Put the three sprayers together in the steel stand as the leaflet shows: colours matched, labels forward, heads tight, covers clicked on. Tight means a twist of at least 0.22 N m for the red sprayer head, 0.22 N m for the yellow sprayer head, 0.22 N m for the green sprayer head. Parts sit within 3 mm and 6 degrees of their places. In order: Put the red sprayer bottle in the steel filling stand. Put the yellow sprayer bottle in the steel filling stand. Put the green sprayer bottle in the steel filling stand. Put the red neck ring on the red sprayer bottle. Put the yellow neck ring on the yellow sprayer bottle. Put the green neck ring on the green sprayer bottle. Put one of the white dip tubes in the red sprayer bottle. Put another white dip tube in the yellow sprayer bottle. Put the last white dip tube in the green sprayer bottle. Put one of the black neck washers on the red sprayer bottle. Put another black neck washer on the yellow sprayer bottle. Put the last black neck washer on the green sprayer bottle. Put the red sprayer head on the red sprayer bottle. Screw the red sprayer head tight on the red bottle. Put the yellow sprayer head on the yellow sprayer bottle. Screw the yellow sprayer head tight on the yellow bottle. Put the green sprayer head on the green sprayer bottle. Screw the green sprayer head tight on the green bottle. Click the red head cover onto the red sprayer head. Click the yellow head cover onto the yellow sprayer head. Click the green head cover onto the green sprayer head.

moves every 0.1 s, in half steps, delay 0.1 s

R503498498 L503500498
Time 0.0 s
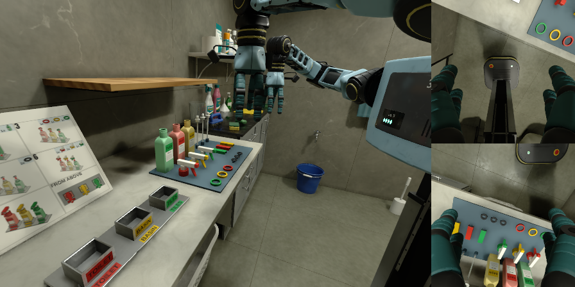C520 R557531448500600500495500400112t519434631i519566631m481566631r481434631e620499485 L518520367500600500505500600112t519566631i519434631m481434631r481566631e556478301

R503500498
Re500494500 Le497496500
Re501488502 Le496488498
Re504480502 Le494480495
Re504476502 Le492476493
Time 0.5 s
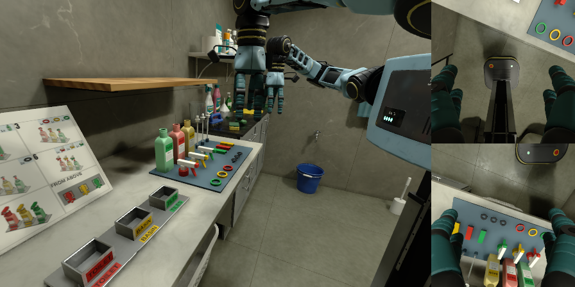C520 R557531448500600500495500400112t519434631i519566631m481566631r481434631e620499485 L518520367500600500505500600112t519566631i519434631m481434631r481566631e556477301

Re506474501 Le492474493
Re506476501 Le494476495
Re503478500 Le495480496
R502496499 L502498496
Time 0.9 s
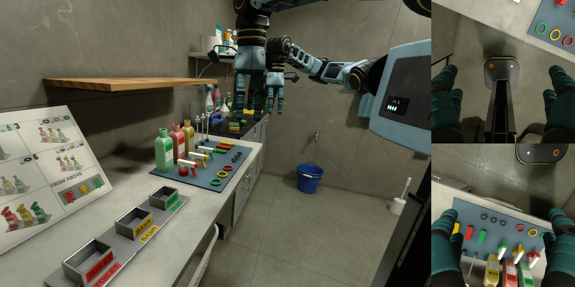C520 R557531448500600500495500400112t519434631i519566631m481566631r481434631e621495485 L518520367500600500505500600112t519566631i519434631m481434631r481566631e555473300

hold
hold
R502498496 L502498499
hold
hold
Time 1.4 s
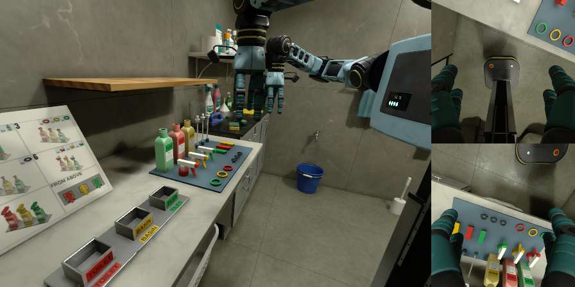C520 R557531448500600500495500400112t519434631i519566631m481566631r481434631e621493485 L518520367500600500505500600112t519566631i519434631m481434631r481566631e555471299

hold
L501508477500500510500t500497500i500504500m500504500r500496500
L499516454501498519500t500488500i500512500m500512500r500488500
L497528425501498532500t500488500i500512500m500512500r500488500
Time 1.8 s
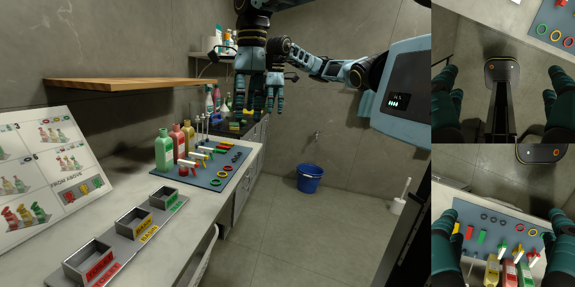C520 R557531448500600500495500400112t519434631i519566631m481566631r481434631e621493485 L518521366498600500505501600112t519564631i519436631m481436631r481564631e555471299

L496536406502498540500t500489500i500511500m500511500r500489500
L496542396501498546500t500489500i500511500m500511500r500489500
L496544394501498546500t500489500i500511500m500511500r500489500
L496544394501498546500t500498500i500503500m500503500r500497500
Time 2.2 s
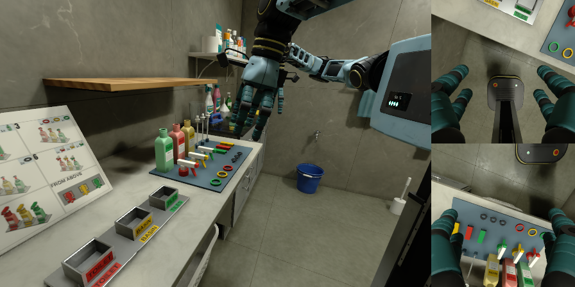C520 R557531448500600500495500400112t519434631i519566631m481566631r481434631e621493485 L516527351475597500503500600083t519549631i519450631m481450631r481550631e557471282

L496546394501498546500t500490500i500517500m500517500r500483500
L495546392501496546500t500497500i500504500m500504500r500496500e550518399
R502498499 L496546396501496546500
L497540408502498540500
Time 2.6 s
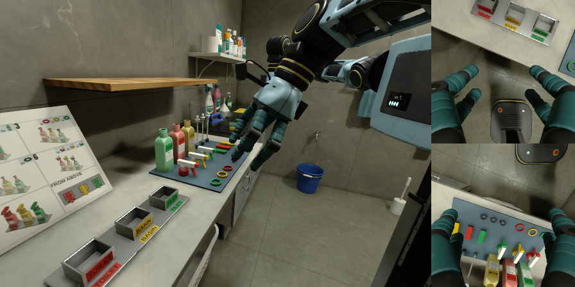C520 R557531448500600500495500400112t519434631i519566631m481566631r481434631e621493485 L514534334451587501502500600065t519541631i519460632m481460632r481540632e564473264

L498532427501498532500
L500520453500498520500
hold
hold
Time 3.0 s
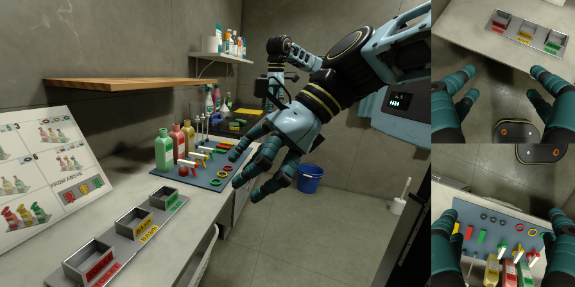C520 R557531448500600500495500400112t519434631i519566631m481566631r481434631e621493485 L513539323437577501501499600068t519542631i519458631m481458631r481542631e571478252

hold
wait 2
R503498498
hold
L503498498
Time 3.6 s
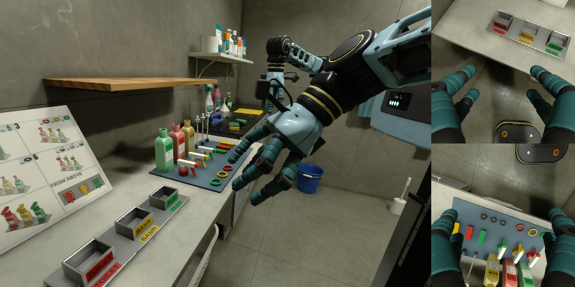C520 R557531448500600500495500400112t519434631i519566631m481566631r481434631e621493485 L513539322436577500500500600068t519542631i519458631m481458631r481542631e572478252

hold
L505498496
L503498498
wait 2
Le499510496
Le497532492
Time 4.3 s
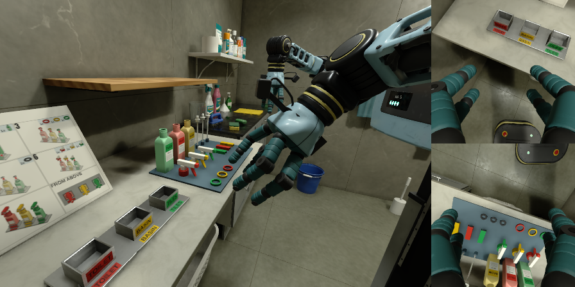C520 R557531448500600500495500400112t519434631i519566631m481566631r481434631e621493485 L513539322436577500500500600068t519542631i519458631m481458631r481542631e572478251

Le496552488
Le496566488
Le497570490
Le500566490
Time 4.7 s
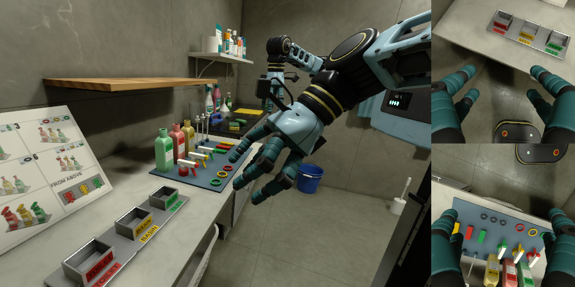C520 R557531448500600500495500400112t519434631i519566631m481566631r481434631e621493485 L513539322436577500500500600068t519542631i519458631m481458631r481542631e571484250

Le499550496
hold
hold
hold
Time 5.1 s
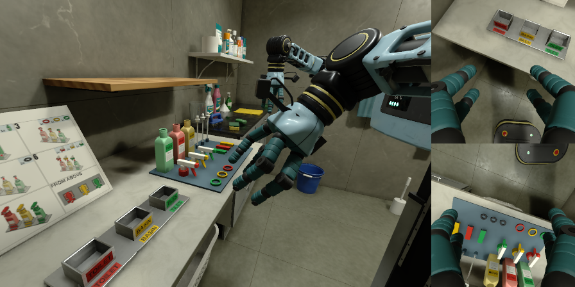C520 R557531448500600500495500400112t519434631i519566631m481566631r481434631e621493485 L513539322436577500500500600068t519542631i519458631m481458631r481542631e571493249

hold
hold
B502498498
B507492492
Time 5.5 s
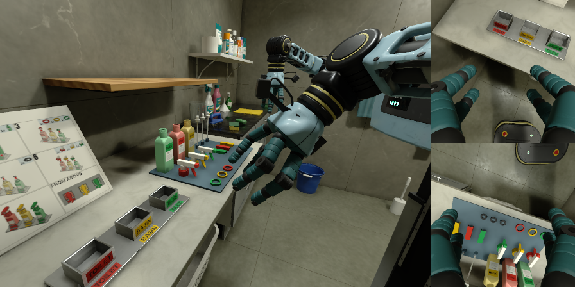C520 R557531448500600500495500400112t519434631i519566631m481566631r481434631e621493485 L513539322436577500500500600068t519542631i519458631m481458631r481542631e571494249

B515484483
B524475475
B531467467
B536460460
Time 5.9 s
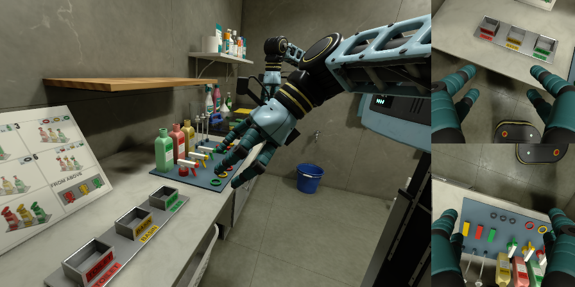C520 R556530459500600500489500401112t519434631i519566631m481566631r481434631e621493492 L505539336436577504506499600068t519542631i519458631m481458631r481542631e561494259

B540455455
B543452452
B545450450
B545450449
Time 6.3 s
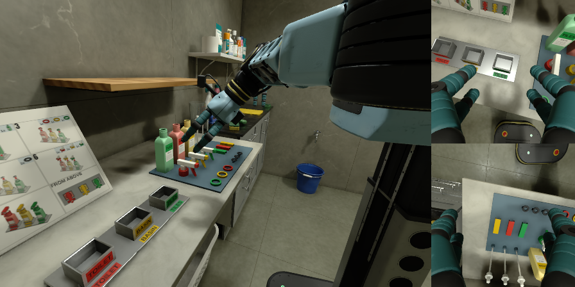C520 R554531491500600500476500403112t519434631i519566631m481566631r481434631e624493513 L487539376437577512519500598068t519542631i519458631m481458631r481542631e534494289

B543452451
B540455455
B536460460
L505496494501500502500 B531466466
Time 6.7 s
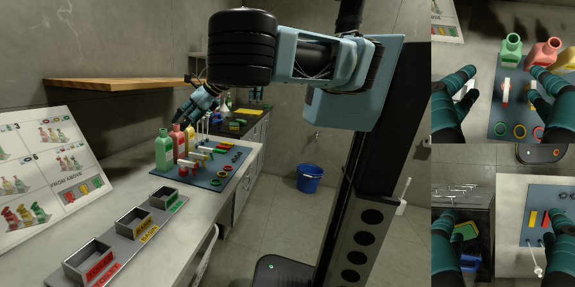C520 R557531523500600500463500407112t519434631i519566631m481566631r481434631e630493535 L475539418440577521532500595068t519542631i519458631m481458631r481542631e509494326

B524474473
B516482482
B508492491
hold
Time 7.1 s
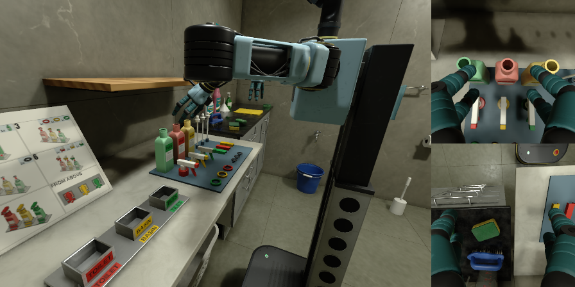C520 R561531539500600499457500410112t519434631i519566631m481566631r481434631e635493547 L472539441441577525539500592068t519542631i519458631m481458631r481542631e498494348

hold
hold
hold
hold
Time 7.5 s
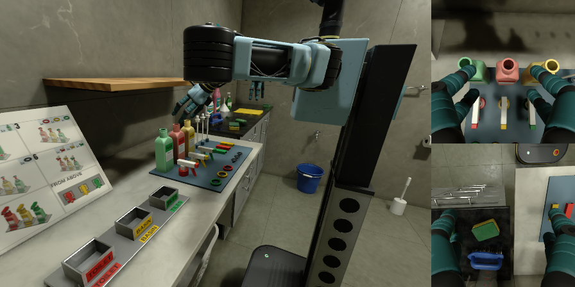C520 R561530538500600500457500410112t519434631i519566631m481566631r481434631e635493548 L472539439441576526539500592068t519542631i519458631m481458631r481542631e497494350

hold
hold
hold
L496524501
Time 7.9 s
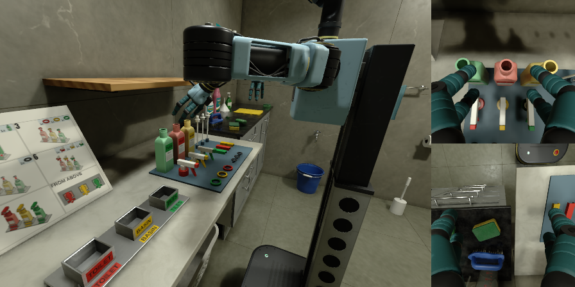C520 R561531539500600500456500410112t519434631i519566631m481566631r481434631e635493548 L472539440441577525539500592068t519542631i519458631m481458631r481542631e497494350

L490552510500502500500
L481586519500504500500
L477604522
L470610520
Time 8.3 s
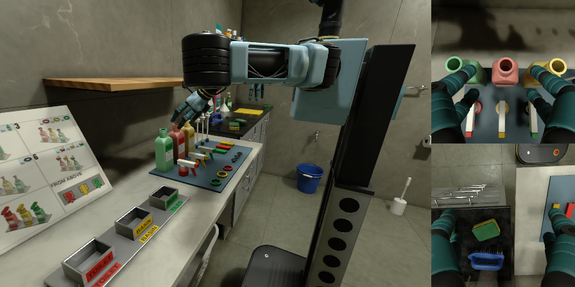C520 R561531539500600500456500410112t519434631i519566631m481566631r481434631e635493548 L470548442441577526540500592068t519542631i519458631m481458631r481542631e496496351

L466604518
L471586514
L480566510
L490540503501502502500
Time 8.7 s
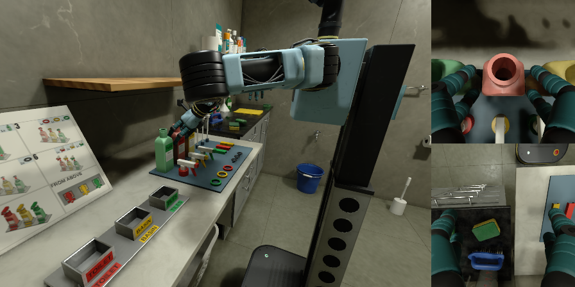C520 R561531539500600500456500410112t519434631i519566631m481566631r481434631e635493548 L464564445441577526540500592068t519542631i519458631m481458631r481542631e495503356

L497520500
hold
hold
hold
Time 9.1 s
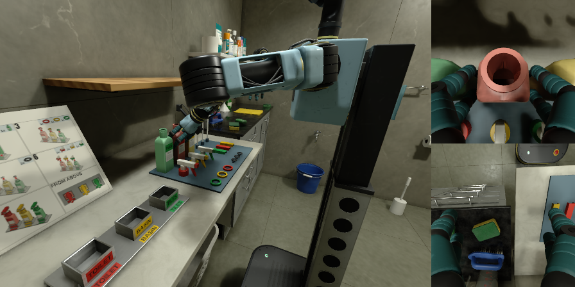C520 R561531539500600500456500410112t519434631i519566631m481566631r481434631e635493548 L463568445441576526541500591068t519542631i519458631m481458631r481542631e495506357

Lt500496500i500504500m500504500r500496500
hold
Lt500496500r500496500
Lt500495500i500504500m500504500r500496500
Lt500495500i500505500m500505500r500495500
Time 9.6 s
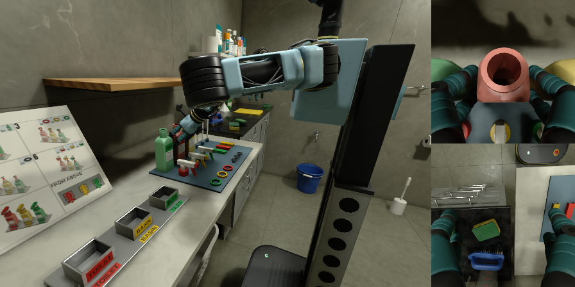C520 R561531539500600500456500410112t519434631i519566631m481566631r481434631e635493548 L463568446441576526541500591061t519538631i519461631m481461631r481539631e495506357

Lt500495500
Lt500495500i500505500m500505500r500495500
Lt500500499i500500499m500505500r500495500
Lt500499499i500502499m500502499r500498499
Lt500495499i500508499m500507499r500493499
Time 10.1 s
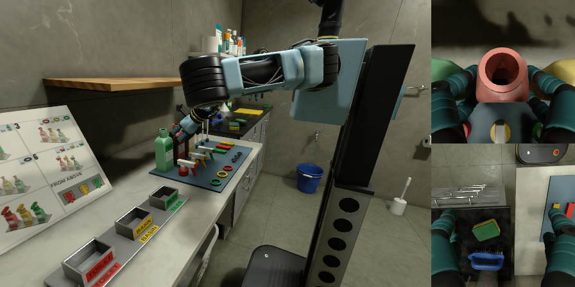C520 R561531539500600500456500410112t519434631i519566631m481566631r481434631e635493548 L463568446441576526541500591054t519534631i519464631m481465632r481534632e495506357

Lt500490499i500514498m500513498r500487498
Lt500489498i500517497m500516497r500484497
L502494499m500516497
L503472498e497480500
L506444495e499470491
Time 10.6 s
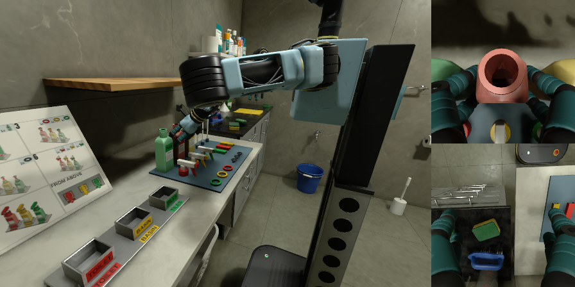C520 R561531539500600500456500410112t519434631i519566631m481566631r481434631e635493548 L463567446441576527541500591050t519532630i519466631m481467631r481532631e495506357

L515410489t500491499
L527392480
L551402458
L569428435
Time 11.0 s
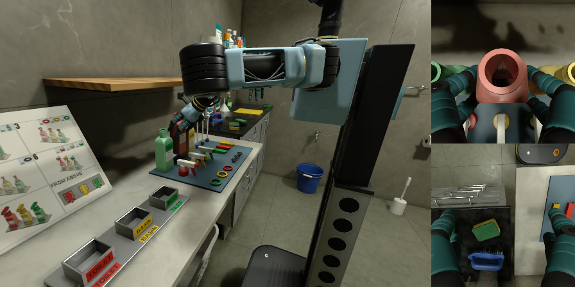C520 R561531539500600500456500410112t519434631i519566631m481566631r481434631e635493548 L466554444441576527541500591050t519532631i519466631m481467631r481532631e495500354

L555460410
L525482392
L485496382
L461502375
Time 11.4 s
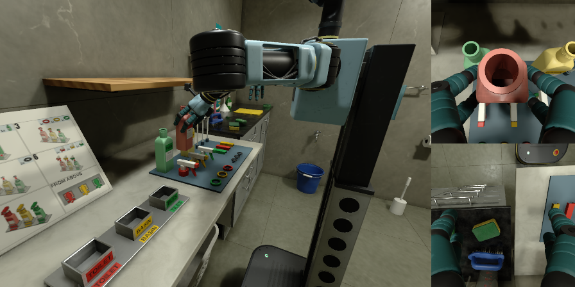C520 R561531539500600500456500410112t519434631i519566631m481566631r481434631e635493548 L473547430441576527541500591050t519532631i519466631m481467631r481532631e501497341

L452506369
L454506365
L466506362
L477506361
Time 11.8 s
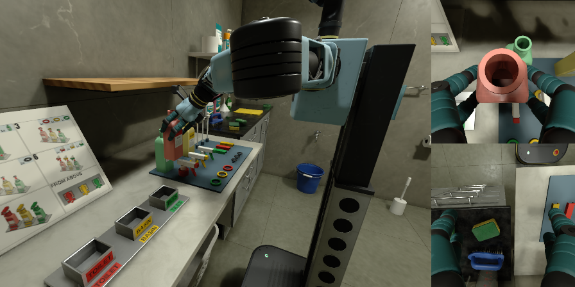C520 R561531538500600500456500410112t519434631i519566631m481566631r481434631e635493548 L466548409442576527541500591050t519532631i519466631m481467631r481532631e517497323

L484508360e628496438
L487510361e622498450
L480512361e607498464
L468510362e588496478
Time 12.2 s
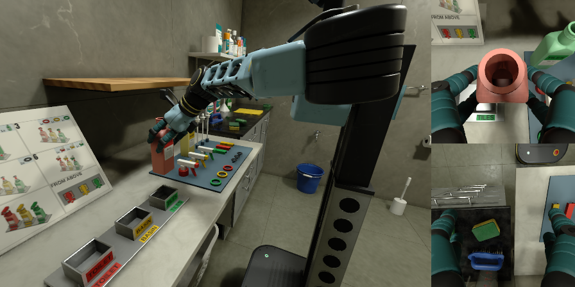C520 R561531538500600500456500410112t519434631i519566631m481566631r481434631e635493548 L463550387441576527542500591050t519532631i519466631m481467631r481532631e538496312

L461510365e565496484
L456512366e547498490
L456512366
L456512366
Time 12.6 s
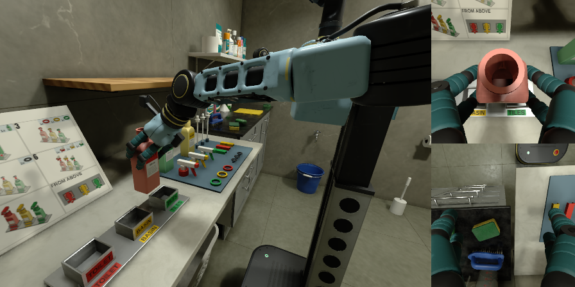C520 R561531538500600500456500410112t519434631i519566631m481566631r481434631e635493548 L456552365442577527541499591050t519532631i519466631m481467631r481532631e550495309

L455510364
L455510364e499506498
L456508366e494516502
L459510369
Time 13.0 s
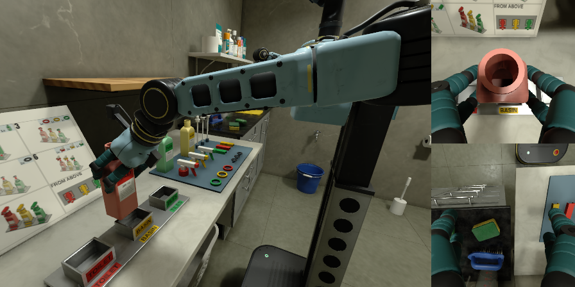C520 R561531538500600500456500410112t519434631i519566631m481566631r481434631e635493548 L448554343442577527541499591050t519532631i519466631m481467631r481532631e553495309

L463508386
L471508407
L482504441
hold
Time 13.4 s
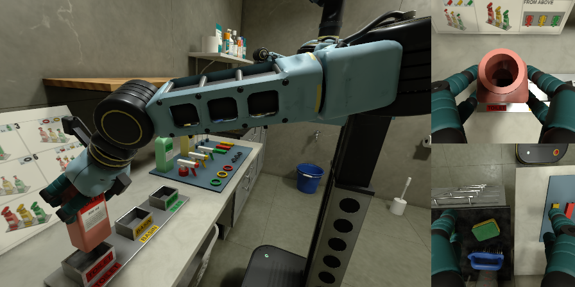C520 R561531538500600500456500410112t519434631i519566631m481566631r481434631e635493548 L442555325442576527541499591050t519532631i519466631m481467631r481532631e550497309

L500498490
hold
hold
hold
hold
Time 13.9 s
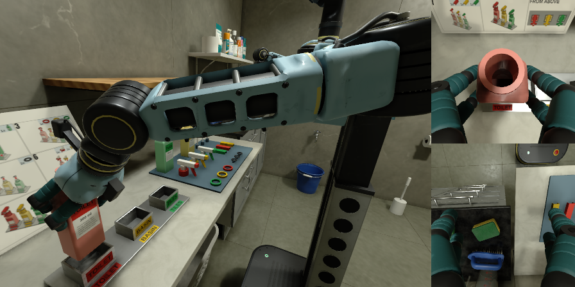C520 R561531538500600500456500410112t519434631i519566631m481566631r481434631e635493548 L442555323441576527541500591050t519532631i519466631m481467631r481532631e549498309

hold
L502498503
hold
hold
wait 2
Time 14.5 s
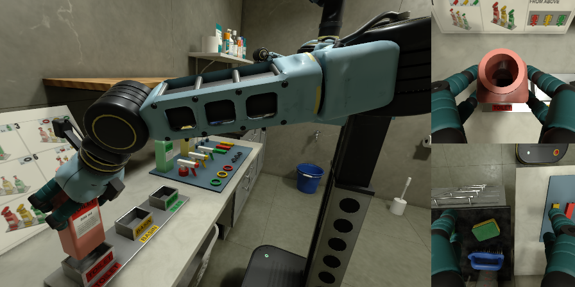C520 R561531538500600500456500410112t519434631i519566631m481566631r481434631e635493548 L442555323441576527541500591050t519532631i519466631m481467631r481532631e549498309

L506512495
L508528494
L508542494500502500500
L506550495
L503552498
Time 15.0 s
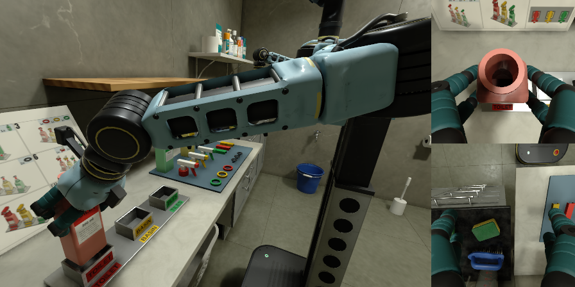C520 R561531538500600500456500410112t519434631i519566631m481566631r481434631e635493548 L442559322441576527541500591050t519532631i519466631m481467631r481532631e549498309

L503560498499500498500
L494550499
hold
L496518501
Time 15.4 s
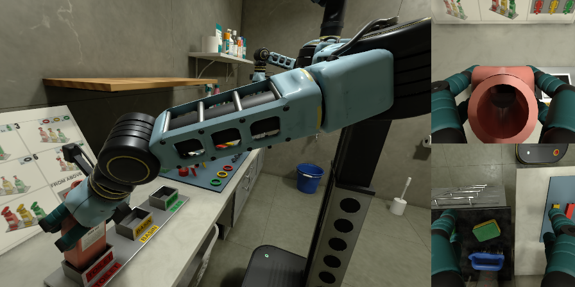C520 R561531539500600500457500410112t519434631i519566631m481566631r481434631e635493548 L443566322441576527542500591049t519532631i519467631m481467631r481532631e547499309

hold
hold
hold
L498484501
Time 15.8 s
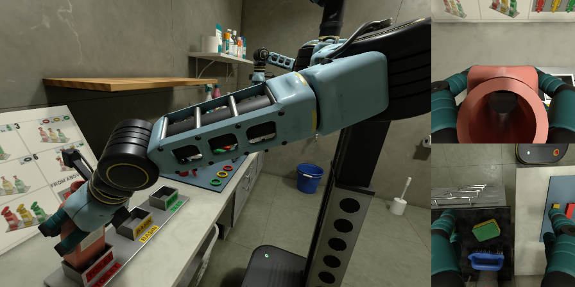C520 R561531539500600500456500410112t519434631i519566631m481566631r481434631e635493548 L443567322441576527542500591049t519532631i519467631m481467631r481532631e547499310

L498458501e513496498
L498436501e518496497
L503426500e515496497
L504444499e513494498
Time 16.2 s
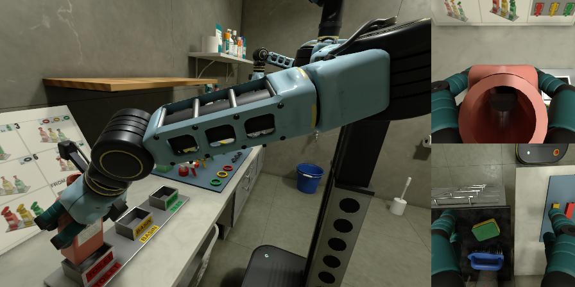C520 R560531538500600500456500410112t519434631i519566631m481566631r481434631e635493548 L442562322442577527542500591049t519532631i519467631m481467631r481532631e548498309

Le504498499
hold
L500496500
hold
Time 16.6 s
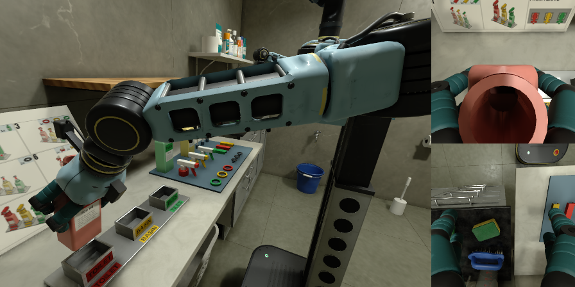C520 R561531538500600500456500410112t519434631i519566631m481566631r481434631e634493548 L443556322442577527542500591049t519532631i519467631m481467631r481532631e550498309

hold
L501504502496500495500
L500512503495500489500
L498520504493500483500
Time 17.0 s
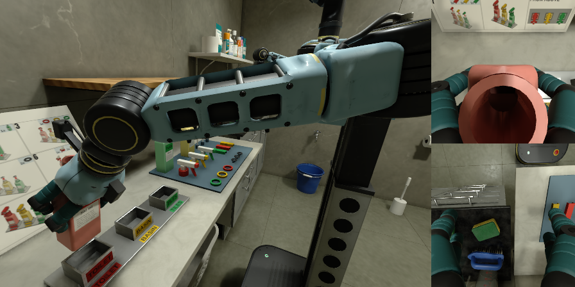C520 R561531538500600500456500410112t519434631i519566631m481566631r481434631e634493548 L443556322442577527542500591049t519532631i519467631m481467631r481532631e550498309

L496524505491498481500
L496526505491498481500
L499526506491498481500
L501526504492500486500
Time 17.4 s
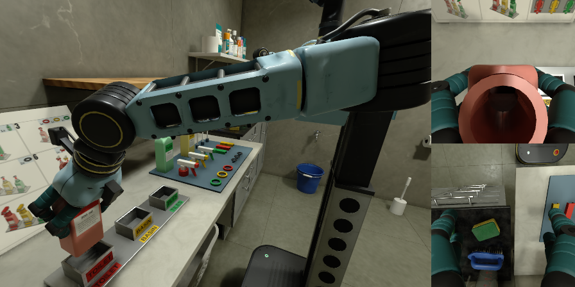C520 R561531538500600500456500410112t519434631i519566631m481566631r481434631e635493548 L442560323450583523541500591049t519532631i519467631m481467631r481532631e544497310

L501526502495500489500
L501528502
L502524499
L503516500
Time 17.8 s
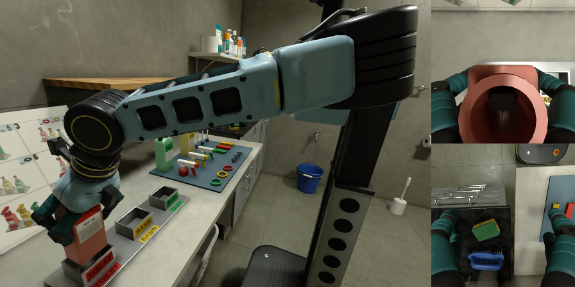C520 R561531538500600500456500410112t519434631i519566631m481566631r481434631e635493548 L442564323456587520541500591049t519532631i519467631m481467631r481532631e540496311

L503508500
hold
hold
hold
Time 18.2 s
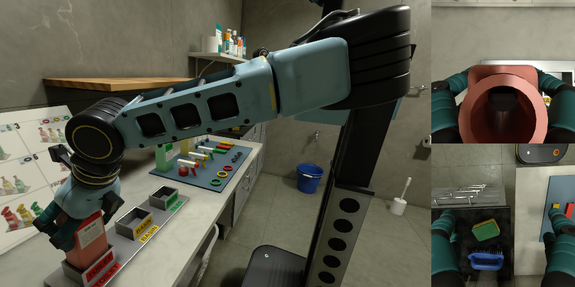C520 R561531538500600500456500410112t519434631i519566631m481566631r481434631e635493548 L442567323456588520541500591049t519532631i519467631m481467631r481532631e539496311

L503516500
L503532500
L503540500
L502536499
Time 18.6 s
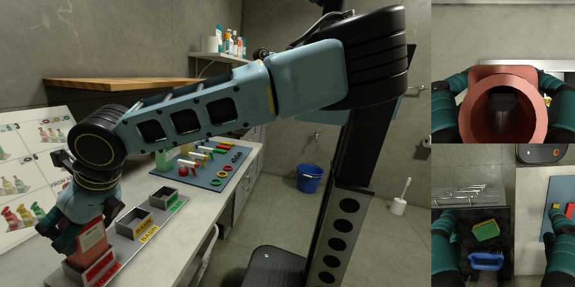C520 R561531538500600500456500410112t519434631i519566631m481566631r481434631e635493548 L442570323456588520541500591049t519532631i519467631m481467631r481532631e539497312

L502524499
hold
hold
hold
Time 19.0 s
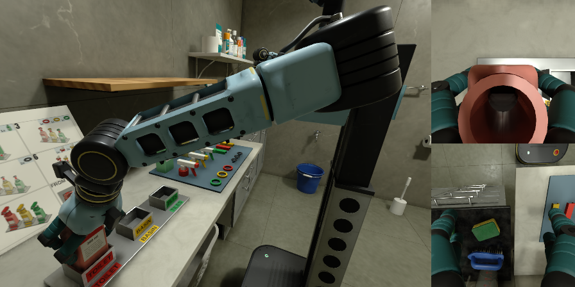C520 R561531538500600500456500410112t519434631i519566631m481566631r481434631e635493548 L442574323456587520541500591049t519532631i519467631m481467631r481532631e537497312

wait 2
Lt500495499i500507499m500507499r500493499
Lt500499500i500499500m500499500r500499500
Lt500502500i500498500m500498500r500502500
Lt500504500i500496500m500496500r500504500
Lt500509500i500492500m500492500r500509500
Lt500510500i500492500m500492500r500509500
Lt500506500i500495500m500495500r500506500
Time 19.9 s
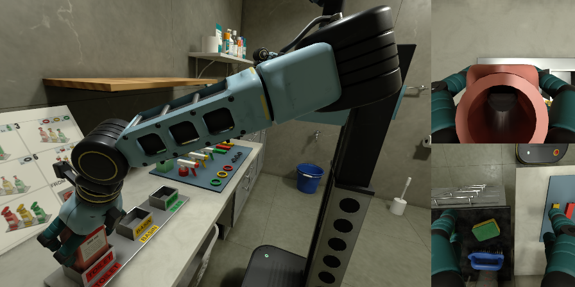C520 R561531538500600500456500410112t519434631i519566631m481566631r481434631e635493548 L442574323456588520541500591059t519537631i519462631m481462631r481537631e537497312

Li500499500m500499500r500502500
Lt500499500
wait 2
L503488500
L504476499
